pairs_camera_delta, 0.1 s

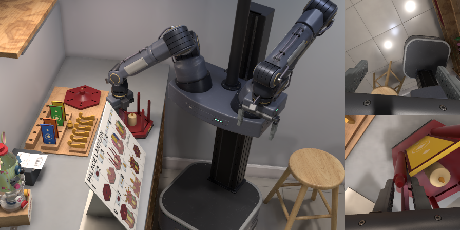R -221 11 1916, -5 78 62, 75 -39 54, 26. L 286 48 1551, -5 78 62, -82 -39 43, 110. Base. Camera 1292, 5 -78 -62

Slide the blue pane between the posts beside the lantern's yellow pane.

R: position x=+0 y=+0 z=+0 rotation rx=-0.1 ry=+0.0 rz=+0.1 | L: position x=+0 y=+0 z=+0 rotation rx=+0.0 ry=+0.0 rz=+0.0
